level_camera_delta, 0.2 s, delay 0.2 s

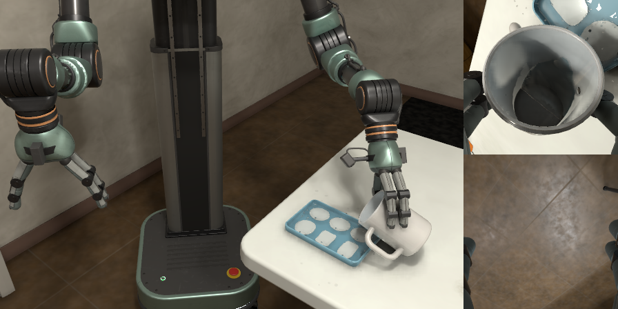R -300 476 607, 0 100 0, 99 0 11, 126, tips 0 -75 146, 12 74 147, -12 74 147. L 306 554 653, 8 81 -58, 4 57 82, 72, tips 0 46 145, 12 -43 147, -12 -43 146. Camera 632, 0 53 85, 100 0 0

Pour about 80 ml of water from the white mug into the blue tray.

R500500500500500500500 L520475492514501533485t500464491i500529495m500529495
